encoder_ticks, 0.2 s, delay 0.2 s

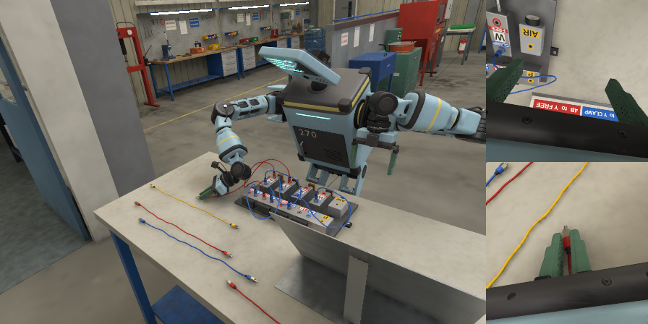R joints 123 20 -129 90 -134 88 131, 634 -265 15, 58 -64 -51, -74 -67 1, 11. L joints 137 77 -84 132 -77 101 -124, 372 336 207, 19 0 -98, 0 100 0, 110. Torso joints 419. Base. Camera 1247 604 686, -64 -62 -45, -66 74 -10
3451,2278,577,3077,526,3053,3539,11,3608,2922,1092,3550,1168,3192,641,110,419,0,0,2048

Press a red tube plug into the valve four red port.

3517,2308,638,3085,650,3056,3463,0,3606,2923,1090,3550,1166,3191,641,110,420,0,0,2048
